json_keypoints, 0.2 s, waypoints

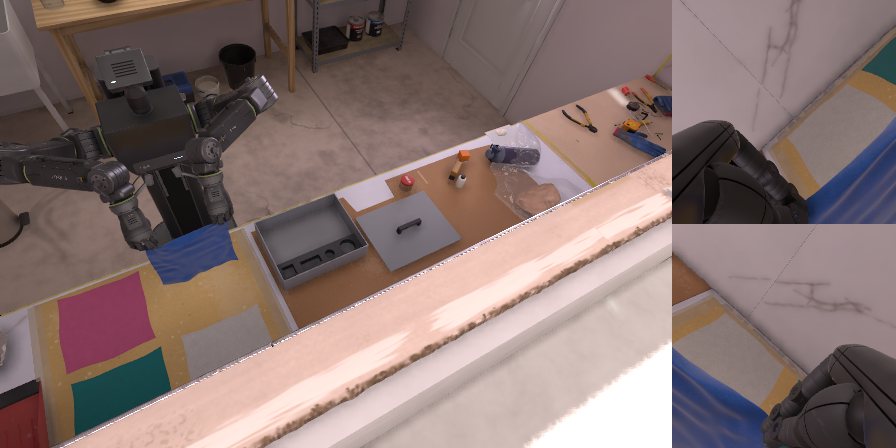R 567 -86 311, 0 5 -100, 100 7 0, 0, tips 13 37 105, 18 41 105, 7 43 108, -10 38 102, -24 40 92. L 566 85 310, 0 -5 -100, -100 5 0, 0, tips 13 -32 105, 18 -38 104, 5 -40 106, -11 -38 102, -24 -40 92. Base. Camera 1249 38 1248, -47 31 -83, 45 89 7
{"right": {"points": [567.5, -92.3, 431.2, 557.5, -86.8, 311.4, 577.5, -85.4, 311.4], "thumb": [12.5, 37.1, 105.3], "index": [17.7, 40.9, 105.1], "middle": [6.9, 43.1, 107.7], "ring": [-10.4, 38.2, 102.0], "little": [-23.6, 39.6, 91.8]}, "left": {"points": [566.4, 91.7, 429.7, 555.9, 85.9, 309.8, 575.9, 84.8, 309.8], "thumb": [13.2, -32.4, 105.0], "index": [17.6, -37.7, 103.9], "middle": [4.7, -39.9, 106.2], "ring": [-10.8, -38.3, 102.4], "little": [-23.5, -39.5, 91.9]}, "base": [0.0, 0.0, 0.000]}

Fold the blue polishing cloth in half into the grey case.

{"right": {"points": [568.0, -90.3, 446.6, 557.9, -84.8, 326.7, 577.8, -83.5, 326.7], "thumb": [15.6, 62.7, 93.0], "index": [16.3, 27.5, 98.6], "middle": [4.7, 32.0, 101.4], "ring": [-10.4, 39.0, 102.4], "little": [-23.5, 39.6, 91.8]}, "left": {"points": [567.6, 92.6, 447.0, 557.3, 86.8, 327.2, 577.3, 85.7, 327.2], "thumb": [15.5, -57.5, 93.5], "index": [16.0, -27.6, 99.2], "middle": [4.0, -31.5, 101.6], "ring": [-10.7, -38.8, 102.3], "little": [-23.4, -39.5, 91.9]}}
